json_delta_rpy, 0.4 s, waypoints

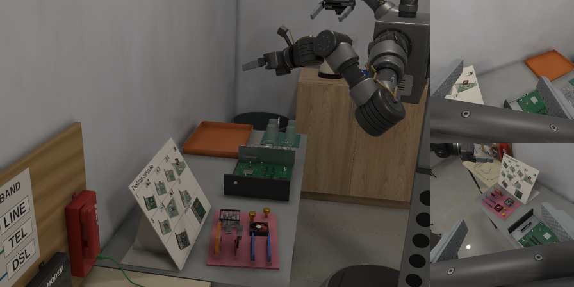R 337 22 666, 25 83 -50, 95 -30 -1, 110. L 441 453 547, 88 -30 -36, -36 -93 -11, 110. Base. Camera -127 1975 893, 40 -85 -35, -90 -43 1

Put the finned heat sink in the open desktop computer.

{"right": {"position": {"x": -5.8, "y": 3.2, "z": 1.6}, "rotation": {"roll": -0.1, "pitch": -0.3, "yaw": 0.0}}, "left": {"position": {"x": 72.7, "y": -39.5, "z": -131.8}, "rotation": {"roll": -18.2, "pitch": 17.6, "yaw": 3.0}}}
